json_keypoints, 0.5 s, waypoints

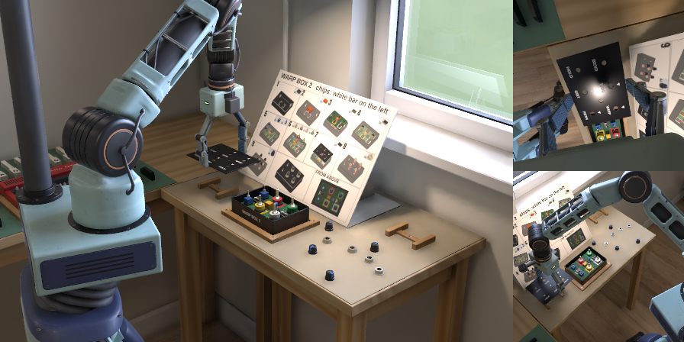R 397 436 904, 1 1 -100, 94 35 1, 114. Base. Camera -163 -1256 1650, 33 85 -41, 93 -36 0
{"arm": {"points": [395.9, 434.7, 1024.4, 334.1, 412.3, 903.6, 460.0, 459.0, 905.3]}, "base": [0.0, 0.0, 0.000]}

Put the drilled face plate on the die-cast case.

{"arm": {"points": [441.2, 276.2, 1035.5, 381.8, 257.8, 915.3, 501.1, 296.7, 915.8]}, "base": [0.1, 0.0, 0.000]}
